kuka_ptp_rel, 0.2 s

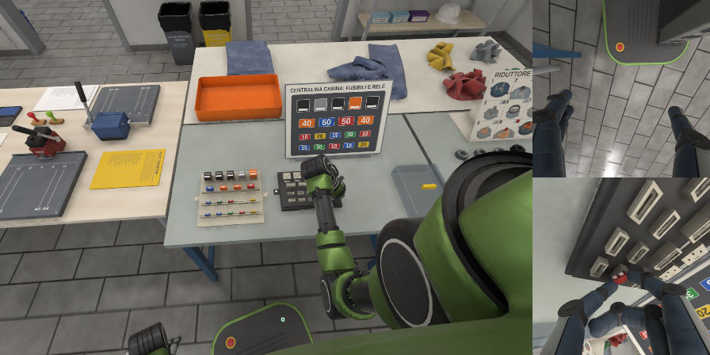R joints 15 0 100 -40 -106 -35, 466 -436 849, 36 -39 -85, 89 40 19, 0, tips 0 -13 147, 12 16 148, -12 -21 97. L joints 10 -38 111 -12 -108 -16, 129 253 720, 4 2 -100, -99 11 -4, 126, tips 0 75 145, 12 -74 147, -12 -74 147. Torso joints 662. Base. Head -21 56. Camera 97 -26 1655, 52 -20 -83, -35 -94 0

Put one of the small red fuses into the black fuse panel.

R: PTP_REL {A1 0.00, A2 0.03, A3 0.66, A4 -0.13, A5 -0.53, A6 -0.46}
